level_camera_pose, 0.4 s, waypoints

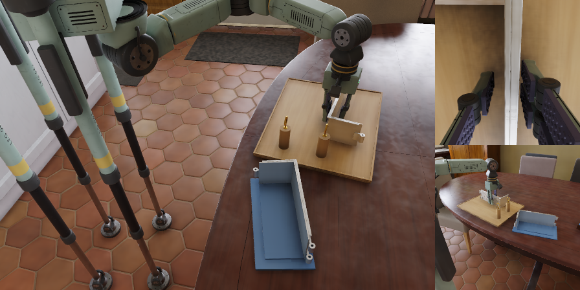R 286 633 754, 0 100 0, -88 0 47, 28. Base. Camera 1431, -5 69 72, 100 7 0
R571658438500600500412500547028 B500500500

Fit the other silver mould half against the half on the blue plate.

R571658438500600500412500547001
